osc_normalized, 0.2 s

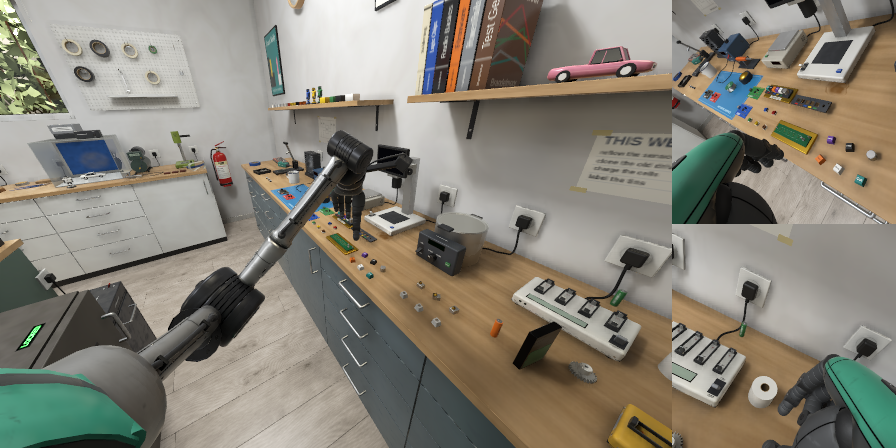R 510 -389 203, 16 21 -96, 82 -58 1, 14, tips 15 26 125, 15 68 125, 7 43 74, -10 40 66, -21 39 59. L 605 224 228, 0 0 -100, -90 -43 0, 96, tips 15 12 123, 21 -106 124, 4 -106 125, -13 -107 122, -28 -104 102. Base. Head 25 22. Camera 130 43 492, 80 39 -46, 42 -91 -4

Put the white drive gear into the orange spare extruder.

[0.000, 0.000, 0.000, 0.000, 0.000, 0.000, 0.70, 0.000, 0.000, 0.000, 0.000, 0.000, 0.000, 0.000, 0.000, 0.000, 0.000, 0.000, 0.000, 0.000, 0.000, 0.000, 0.000, 0.000, 0.000, 0.000, 0.000, 0.000, -1.00, 0.000, 0.000, 0.000, 0.000, 0.000, 0.000, 0.000, 0.000, 0.000, 0.000, 0.000, 0.000, 0.000, 0.000, 0.000, 0.034, 0.098, 0.021, 0.000, 0.000]
